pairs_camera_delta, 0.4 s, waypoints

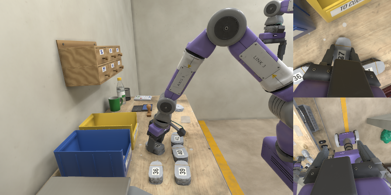R 602 -192 837, 7 95 29, 99 -4 -10, 94. L 34 208 735, -19 85 49, 65 -27 71, 49. Camera 1320, -7 -95 -29

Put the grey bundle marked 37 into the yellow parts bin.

R: position x=+0 y=+0 z=+0 | L: position x=-2 y=-10 z=-2 grip=-5
